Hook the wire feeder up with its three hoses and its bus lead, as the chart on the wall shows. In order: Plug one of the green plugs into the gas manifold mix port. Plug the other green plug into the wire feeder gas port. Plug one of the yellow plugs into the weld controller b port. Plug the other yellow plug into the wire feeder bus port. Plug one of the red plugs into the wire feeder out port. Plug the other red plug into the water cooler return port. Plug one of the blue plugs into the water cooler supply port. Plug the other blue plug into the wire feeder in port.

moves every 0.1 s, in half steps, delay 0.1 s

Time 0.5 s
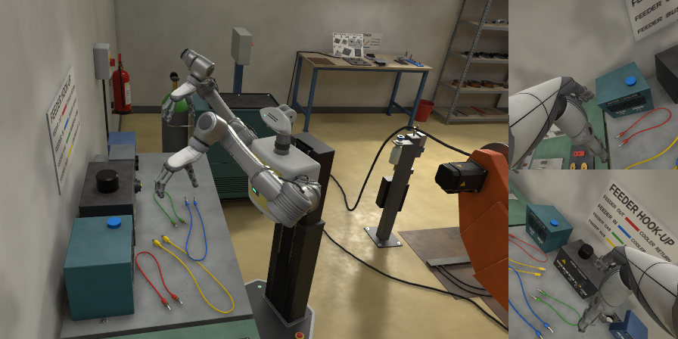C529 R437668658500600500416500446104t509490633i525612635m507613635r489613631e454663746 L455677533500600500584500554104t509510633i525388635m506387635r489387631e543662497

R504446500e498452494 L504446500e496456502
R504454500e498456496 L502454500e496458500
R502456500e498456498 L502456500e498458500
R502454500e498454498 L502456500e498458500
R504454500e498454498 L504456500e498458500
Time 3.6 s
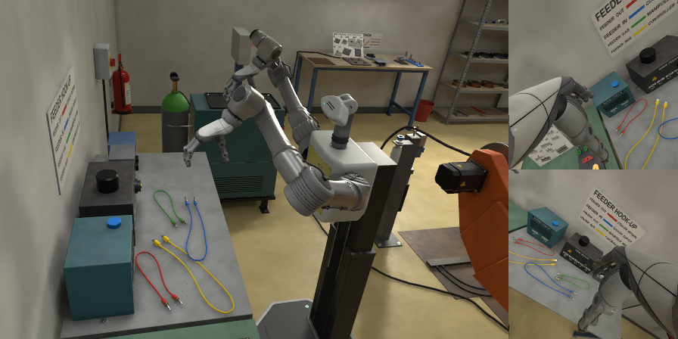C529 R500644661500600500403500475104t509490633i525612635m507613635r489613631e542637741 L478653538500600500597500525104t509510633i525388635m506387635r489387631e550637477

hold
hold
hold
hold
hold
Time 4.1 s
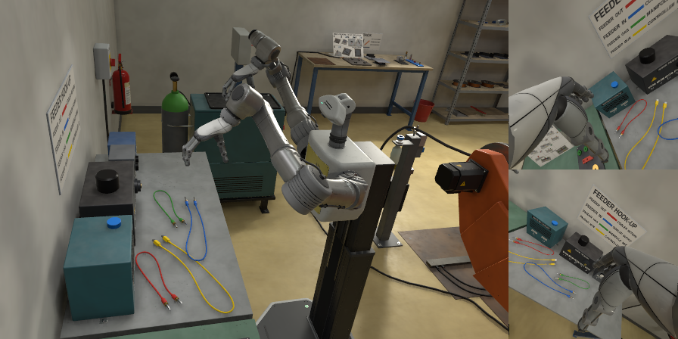C529 R499644663500600500403500475104t509490633i525612635m507613635r489613631e542637742 L477653539500600500597500525104t509510633i525388635m506387635r489387631e550637477

hold
hold
hold
R506498496
R506500492496502498500
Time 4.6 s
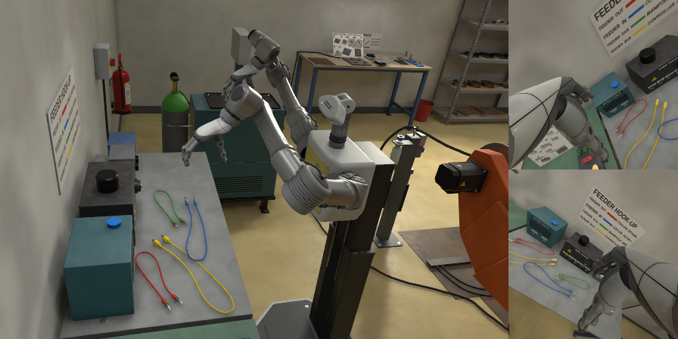C529 R498644663500600500403500475104t509490633i525612635m507613635r489613631e542637741 L477653539500600500597500525104t509510633i525388635m506387635r489387631e550637477

R503504484490504495500
R503508474483506491500
R502512466477508489500
R506514458471512484500
R507514450465516478500
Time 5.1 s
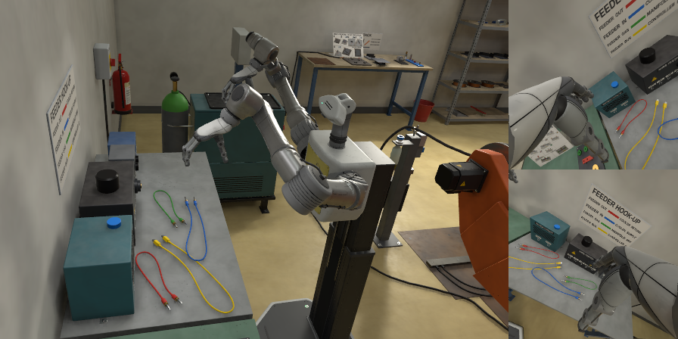C529 R499646657506599489402503479104t509490633i525612635m507613635r489613631e541637741 L477653539500600500597500525104t509510633i525388635m506387635r489387631e550637477

R509514441460520472500e484510499
R508512435454524466500e482514499
R508510431450528461500e482514499
R508506429445532453500e484516501
R506502430443538443500e484518501
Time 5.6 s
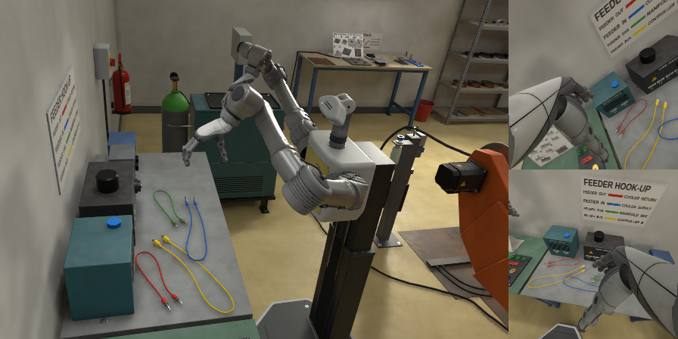C529 R501649639527581448404528494104t509490633i525612635m506613635r489613631e537641741 L477653539500600500597500525104t509510633i525388635m506387635r489387631e550637477

R502496430440544433500e484520501
R494488434440550423500e482522501
R485486441439554413500e484524503
R473486451439558403500e488526505
R460486462440560395500e490528507
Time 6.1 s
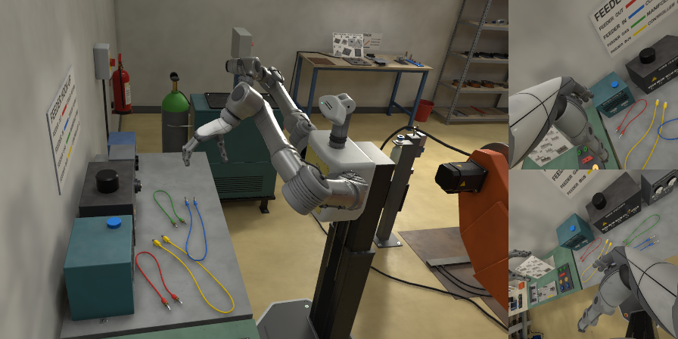C529 R499645621529521407442581500104t509490633i525612635m506613635r489613631e534646742 L477653539500600500597500525104t509510633i525388635m506387635r489387631e550637477

R446492473444562387500e488530507
R431502486445564379500e488534507
R420516498445564373500e490536509
R412534511445566367500e494536508
R409552523446566363500e497536510
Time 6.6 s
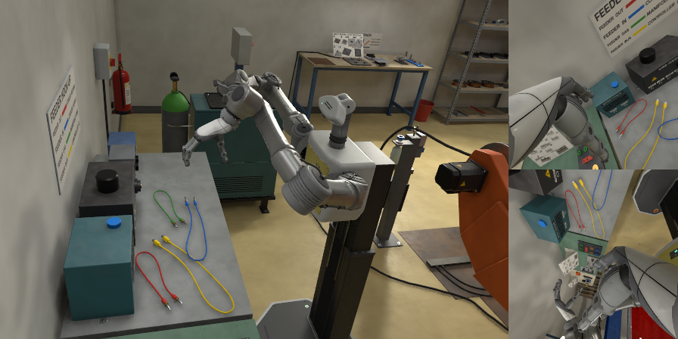C529 R479644616466474410532587463104t509490633i525612635m506613635r489613631e532654743 L477653539500600500597500525104t509510633i525388635m506387635r489387631e550637477

R410570533446566361500e499538512
R414588543444564361500e501536510
R419602551440566359500e501540510
R421600554434570363500
R421580552433570377500
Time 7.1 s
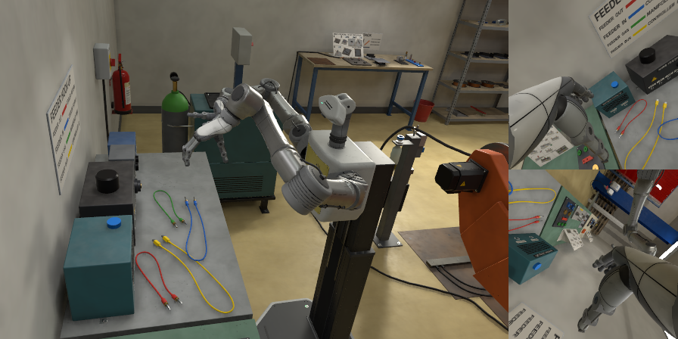C529 R454667628416523452547489412104t509490633i525612635m506613635r489613631e532663746 L477653539500600500597500525104t509510633i525388635m506387635r489387631e550637477

R429562548440566399500
R440556543451558415500e478562499
R458564540462550422500e480566499
R476576541468544424500e486562499
R492582540474540427500e492554500
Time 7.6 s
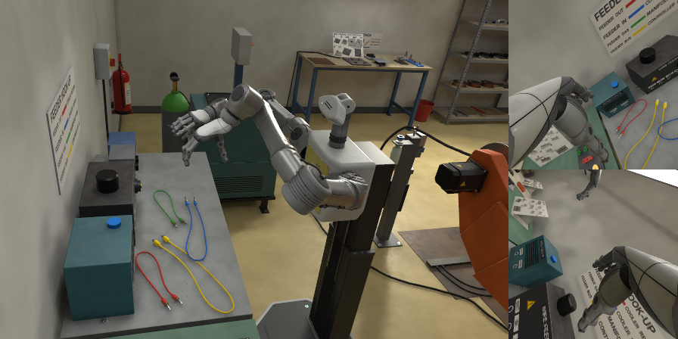C529 R440684640435569469475441423104t509490633i525612635m506613635r489613631e529674746 L477653539500600500597500525104t509510633i525388635m506387635r489387631e550637477

R508586536478536429500e494550500
R522584531482530431500e494544498
R533576524486524435500e500540500
R539568520489520441500e502536500
R543558516491516446500e500530498
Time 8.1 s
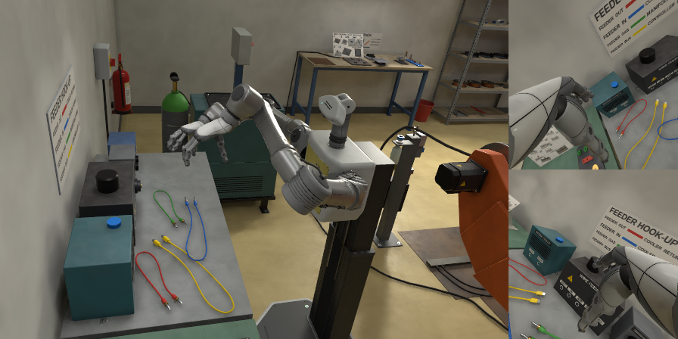C529 R443707648478591466423462448104t509490633i525612635m506613635r489613631e529685747 L477653539500600500597500525104t509510633i525388635m506387635r489387631e550637477

R543548512493512454500e500526498
R542538508496508460500e498522498
R536528504498506468500e498518498
R530520502499504476500e496514496
R520510501499504484500e498510498
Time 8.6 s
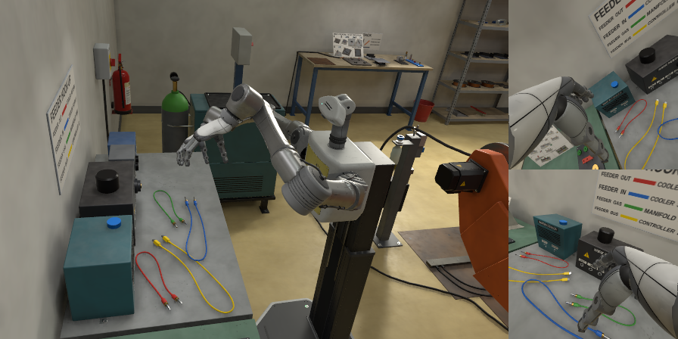C529 R454719651511591461409493459104t509490633i525612635m506613635r489613631e531691747 L477653539500600500597500525104t509510633i525388635m506387635r489387631e550637477

R514506501499502490500e498510498
Re494504496
hold
hold
hold
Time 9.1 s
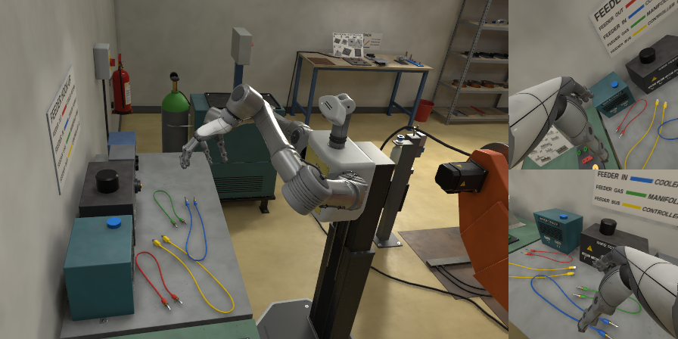C529 R457721652518590460408500460104t509490633i525612635m506613635r489613631e531692747 L477653539500600500597500525104t509510633i525388635m506387635r489387631e550637477

hold
hold
R506496498
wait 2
R504498498
Ri499500500m500498500
Ri497500500m499479498r499489501
Ri494500500m498453484r499455493
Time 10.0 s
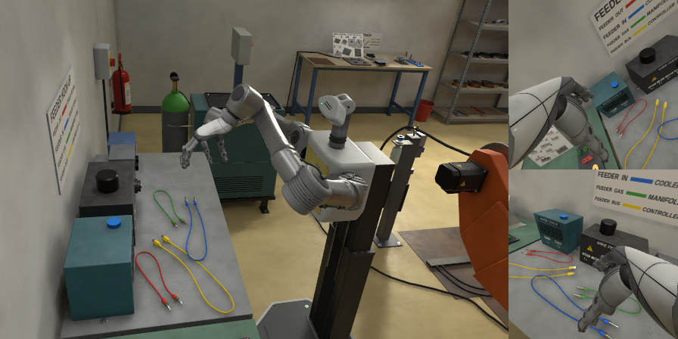C529 R458721652518590460408500460104t509490633i524612635m506611635r489613631e531692748 L477653539500600500597500525104t509510633i525388635m506387635r489387631e550637477

Ri493500500m500442458r500437468
Rm501458454r501447444
Rm502482467r502476450
Rr501495473
Rm500499493r500500492
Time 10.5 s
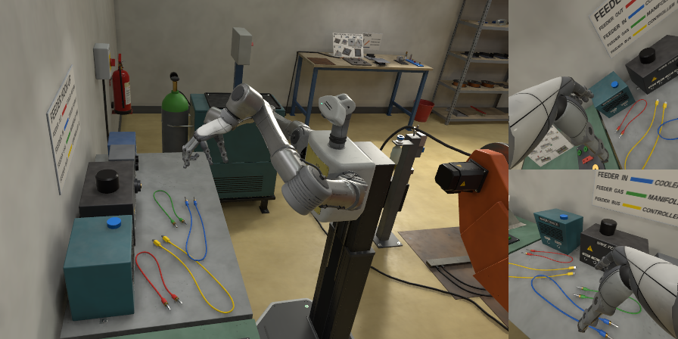C529 R458721652518590460408500460073t509490633i517611635m506547588r489543580e531692748 L477653539500600500597500525104t509510633i525388635m506387635r489387631e550637477

Rt500502501i499499500m500500495r500500497
R498506498498500500500t501506501i499496501
R492518496496498500500t501509501i499493501
R480538493494498498500t502510500i500493499
R465560490490496499500t501507500i500495499
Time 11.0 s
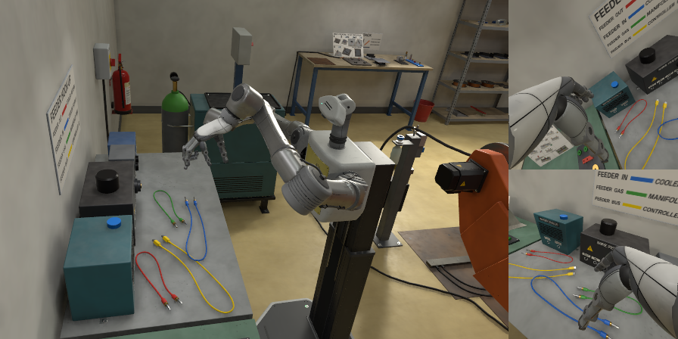C529 R457723651518589459409500460065t509494634i516604637m507547580r489544571e531694747 L477653539500600500597500525104t509510633i525388635m506387635r489387631e550637477

R453578489488496497500i500497498
R447586487486496497500t500502499i500496499
R447590485486496497500t501506499i500492496
R447592485484496499500t502509496i500490493
R447592485486496499500t502510492i500490490
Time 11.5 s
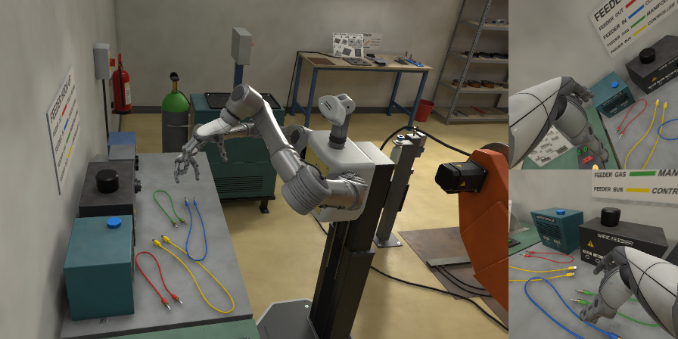C529 R445742648523584450410499456050t511504634i516594635m507547580r489543571e525711740 L477653539500600500597500525104t509510633i525388635m506387635r489387631e550637477

R445592487486496497500t503510490i501491492
R447588487486496497500t502510492i501491495
R449584487486496497500t502510495i501490498
R459566488490498499500t501508498i500494499
R473546491494498500500i501495500
